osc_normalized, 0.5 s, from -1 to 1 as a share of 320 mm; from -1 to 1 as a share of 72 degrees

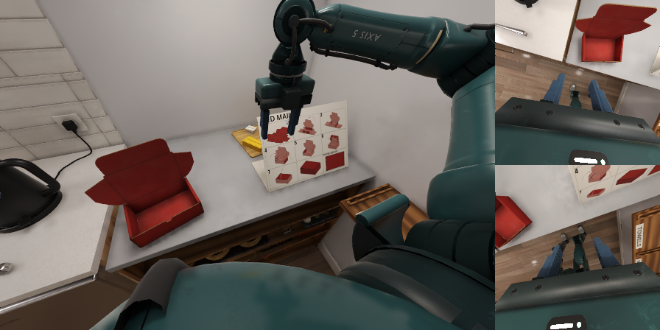R 396 -245 1210, 0 -1 -100, -16 -99 1, 60. L 343 243 1265, 35 -2 -94, 0 -100 2, 46. Base. Head -24 44. Camera 104 -33 1434, 66 -29 -69, -41 -91 0

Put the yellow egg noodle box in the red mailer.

[0.000, 0.000, 0.000, 0.000, 0.000, 0.000, -0.10, 0.000, 0.000, 0.000, 0.000, 0.000, 0.000, 0.16, 0.013, -0.251, 0.248, 0.000, 0.000]
